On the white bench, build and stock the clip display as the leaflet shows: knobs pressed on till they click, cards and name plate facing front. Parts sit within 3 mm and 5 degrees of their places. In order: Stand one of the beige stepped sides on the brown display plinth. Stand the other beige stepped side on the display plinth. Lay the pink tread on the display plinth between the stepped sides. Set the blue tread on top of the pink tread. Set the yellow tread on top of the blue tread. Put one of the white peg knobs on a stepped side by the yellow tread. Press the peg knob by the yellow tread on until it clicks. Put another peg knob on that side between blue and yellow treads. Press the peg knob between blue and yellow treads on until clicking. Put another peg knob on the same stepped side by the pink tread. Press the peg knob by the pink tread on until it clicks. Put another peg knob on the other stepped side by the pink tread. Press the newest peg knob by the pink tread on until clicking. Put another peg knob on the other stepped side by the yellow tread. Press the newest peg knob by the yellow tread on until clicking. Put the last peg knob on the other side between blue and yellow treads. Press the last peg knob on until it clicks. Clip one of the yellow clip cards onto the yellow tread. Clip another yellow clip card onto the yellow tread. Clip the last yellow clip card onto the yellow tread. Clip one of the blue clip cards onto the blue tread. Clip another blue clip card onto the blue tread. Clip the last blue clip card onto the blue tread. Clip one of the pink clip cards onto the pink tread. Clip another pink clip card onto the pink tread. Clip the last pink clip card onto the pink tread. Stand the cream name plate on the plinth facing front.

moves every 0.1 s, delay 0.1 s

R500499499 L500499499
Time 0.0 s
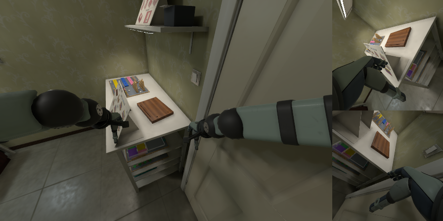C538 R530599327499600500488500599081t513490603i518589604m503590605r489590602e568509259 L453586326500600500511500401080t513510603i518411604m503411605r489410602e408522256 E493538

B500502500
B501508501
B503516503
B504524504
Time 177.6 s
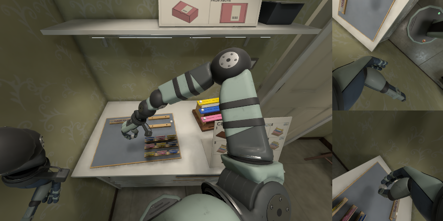C547 R458620318499600500401499489012t513525605i520549606m506551605r492536548e542533317 L422594250490555417527421445080t513510603i518411604m503410605r489410602e417510223 E474547

B489484512
B483475520
B477466526
B473459530
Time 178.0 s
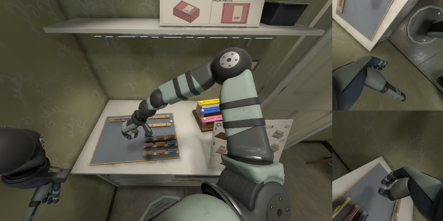C548 R459620318499600500401499489012t513525605i520549606m506551605r492536548e546532316 L423595250490555417527421445080t513510603i518411604m503410605r489410602e421510221 E474547

B469453534
R501500501 B467449538
B466446540
B465445541
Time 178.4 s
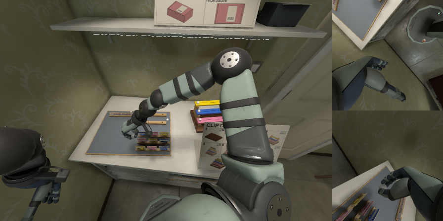C547 R458620319499600500401499489012t513525605i520549606m506551605r492536548e543533317 L422594250490555417527421445080t513510603i518411604m503410605r489410602e420510222 E474547

B465445541
B466448539
B468451537
B472457533
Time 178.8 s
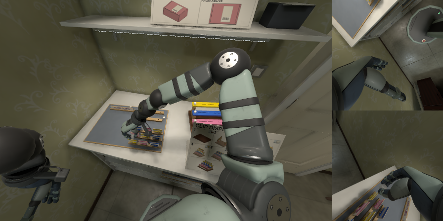C547 R458620319499600500401499489012t513525605i520549606m506551605r492536548e542533317 L421594250490555417527421445080t513510603i518411604m503410605r489410602e419510222 E474547

B476463528
B480470522
B486478516
B492487510
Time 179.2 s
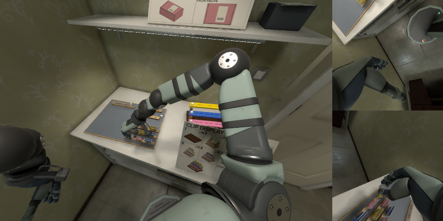C547 R458620319499600500401499489012t513525605i520549606m506551605r492536548e540533317 L421594251490555417527421445080t513510603i518411604m503410605r489410602e417510223 E474547

hold
hold
hold
hold
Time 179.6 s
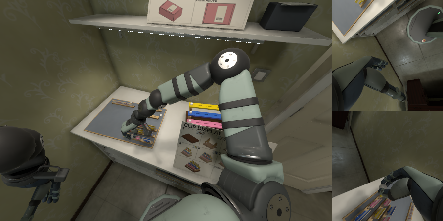C547 R458620319499600500401499489012t513525605i520549606m506551605r492536548e541533317 L421594250490555417527421445080t513510603i518411604m503410605r489410602e416510223 E474547

hold
hold
hold
hold
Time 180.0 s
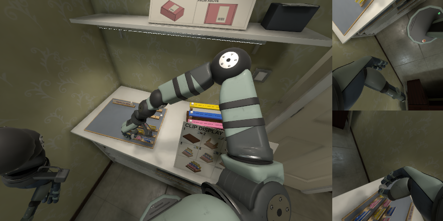C547 R458620318499600500401499489012t513525605i520549606m506551605r492536548e541533317 L422594250490555417527421445080t513510603i518411604m503410605r489410602e416510223 E474547

hold
hold
R507489502500501500500
R515482506499503501500
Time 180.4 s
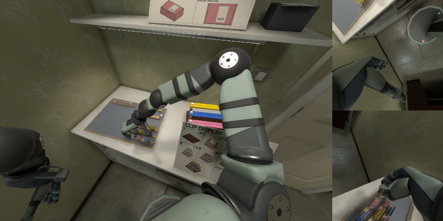C547 R459619318499600499401499489012t513525605i520549606m506551605r492536548e543532316 L422594250490555417527421445080t513510603i518411604m503410605r489410602e417510223 E474547

R529490514498506501500t501507498m499496499
R542502521498508501500
R547508524498508501500
R547510525498509501500
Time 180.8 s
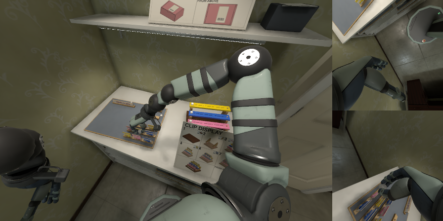C547 R472617326497600497400497499012t514526604i520549606m505551606r492536548e559533316 L422594250490555417527421445080t513510603i518411604m503410605r489410602e417510223 E474547

R546510524497509501500
R545509523497508501500e539516496
R546509522498507500500e538516494
R548509521499507500500
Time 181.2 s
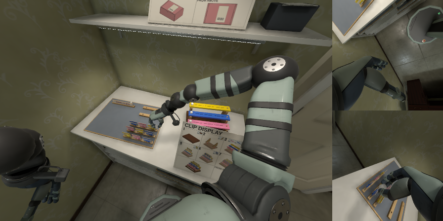C547 R492621337494600493401495512012t514526604i520549606m505551606r492536548e577539313 L421594250490555417527421445080t513510603i518411604m503410605r489410602e416510223 E474547

R547509519499506500500
R547508518499504500500
R548508516
R549508515500501500500
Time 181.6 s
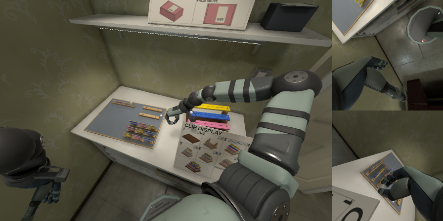C547 R513626346493599492402495520012t514526604i520549606m505551606r492536548e590545308 L421594250490555417527421445080t513510603i518411604m503410605r489410602e416510223 E474547

R550507513
R550506511500499499500e518511487
R551506509501497498500e514509489
R550505508502495499500t499508498m500495498
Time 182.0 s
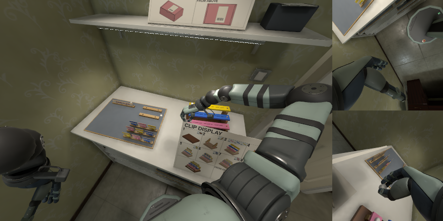C547 R535629352493599493402495519012t514526604i520549606m505551606r492536548e599550301 L421594250490555417527421445080t513510603i518411604m503410605r489410602e416510223 E474547

R550505506502494499500t499509498
R551505505502494498500
R550504505502493498500i499496499r500500499
R551504505502493499500m500494498
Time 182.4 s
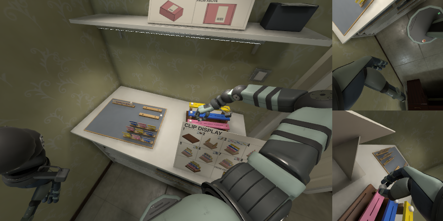C547 R558632356495600495401495510012t513526605i520549606m505551606r492536548e601550299 L421594250490555417527421445080t513510603i518411604m503410605r489410602e416510223 E474547

R551505505502493499500
R551505505502493498500
R551505505502493498500
R550505505502494499500
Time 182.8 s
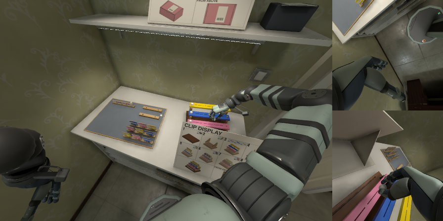C547 R581634359497600498400497499012t513526605i520548606m505551606r492536547e600552302 L421594250490555417527421445080t513510603i518411604m503410605r489410602e416510223 E474547

R550506505502494499500
R547508505502493499500
R533517503501495499500
R519527501501498499500
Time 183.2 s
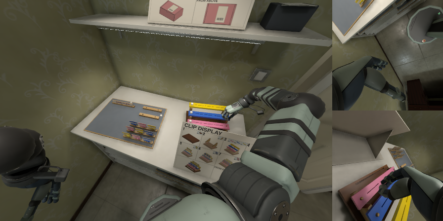C547 R602638361498600500401498489012t513526605i520548606m505551606r492536547e598564307 L421594250490555417527421445080t513510603i518411604m503410605r489410602e416510223 E474547

R509528499
R503523498
R500513497
hold
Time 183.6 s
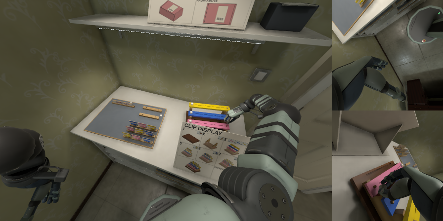C548 R606650362498600501401498488012t513526605i520548606m505551606r492536547e597574309 L421594250490555417527421445080t513510603i518411604m503410605r489410602e416510223 E474547

hold
R499499498
hold
hold
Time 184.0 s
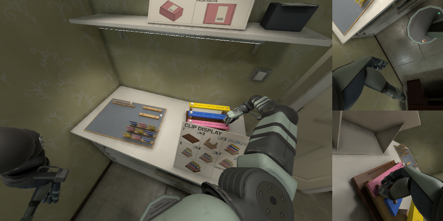C547 R606650362498600501401498488012t513526605i520548606m505551606r492536547e597574309 L421594250490555417527421445080t513510603i518411604m503410605r489410602e416510223 E474547

hold
hold
hold
R498501496502500500500
R497503493503500500500
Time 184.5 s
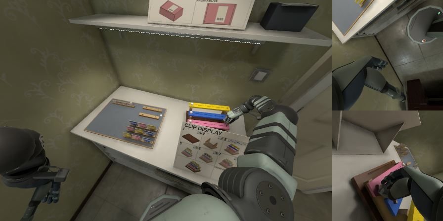C547 R605651362498600502401499488012t513526605i520548606m505551606r492536547e598573308 L421594250490555417527421445080t513510603i518411604m503410605r489410602e416510223 E474547

R497503492504500500500
R497503493504499501500
R498502495
hold
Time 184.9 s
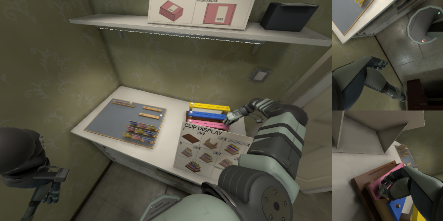C547 R604653360497600507401498487012t513526605i520548606m505551606r492536547e600571306 L421594250490555417527421445080t513510603i518411604m503410605r489410602e416510223 E474547

hold
R499498498
hold
hold
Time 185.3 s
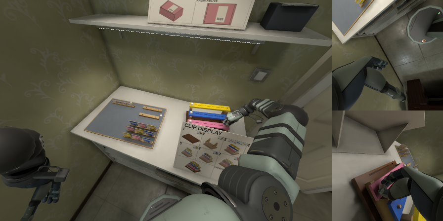C547 R604653360497600506401498487012t513526605i520548606m505551606r492536547e600571306 L421594250490555417527421445080t513510603i518411604m503410605r489410602e416510223 E474547

hold
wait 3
R498498497
hold
R498498497
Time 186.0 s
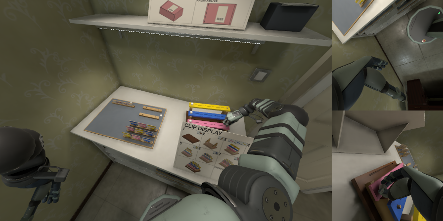C547 R604653359497600506401498487012t513526605i520548606m505551606r492536547e600570306 L421594250490555417527421445080t513510603i518411604m503410605r489410602e416510223 E474547

hold
hold
hold
R500499499
